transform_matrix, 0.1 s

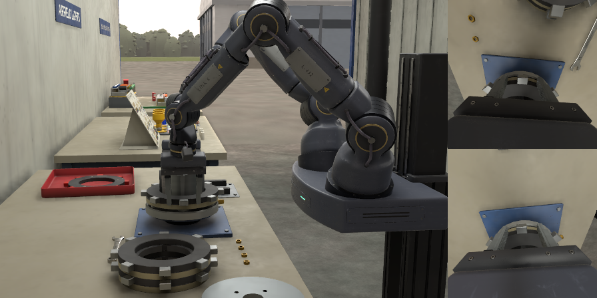R 487 -152 918, -1 10 -100, -100 0 1, 63. L 487 53 919, 0 -9 -100, 100 1 -1, 63. Base. Camera 516 1374 1289, -10 -98 -18, -100 10 0
right matrix: -0.002 -1.000 -0.006 0.487 -0.995 0.002 0.096 -0.152 -0.096 0.006 -0.995 0.918; gripper: 0.063
left matrix: -0.008 1.000 -0.005 0.487 0.996 0.008 -0.089 0.053 -0.089 -0.005 -0.996 0.919; gripper: 0.063
base: 0.000 0.000 0.000

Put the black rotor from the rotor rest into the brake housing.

right matrix: 0.003 -1.000 -0.004 0.487 -0.992 -0.004 0.128 -0.151 -0.128 0.003 -0.992 0.918; gripper: 0.062
left matrix: -0.008 1.000 0.000 0.486 0.993 0.008 -0.122 0.053 -0.122 -0.001 -0.993 0.918; gripper: 0.062
